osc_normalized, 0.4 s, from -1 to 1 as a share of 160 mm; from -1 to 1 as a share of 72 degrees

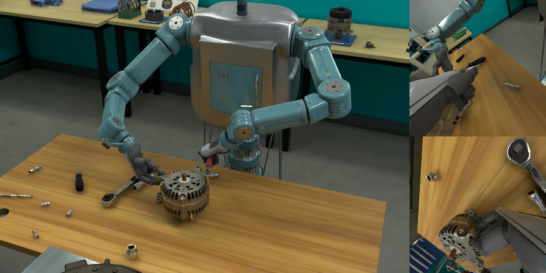R 563 -92 130, 13 99 1, 0 1 -100, 7, tips 18 38 123, 22 67 126, 4 53 121. L 434 37 98, -15 4 -99, -19 98 7, 0, tips 54 -100 78, 24 -43 57, 5 -40 54. Base. Camera 1671 512 958, -81 -33 -48, -38 93 -1

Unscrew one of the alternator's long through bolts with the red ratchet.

[0.000, 0.000, 0.000, 0.000, 0.000, 0.000, 0.99, 0.000, 0.000, 0.000, 0.000, 0.000, 0.000, 0.000, 0.000, 0.000, 0.123, 0.508, 0.009, -0.009, 0.018, -0.554, 1.00, 0.000, 0.000, 0.000, 0.000, 0.000, 0.000, 0.000, 0.000, 0.000, 0.000, 0.000, 0.000]
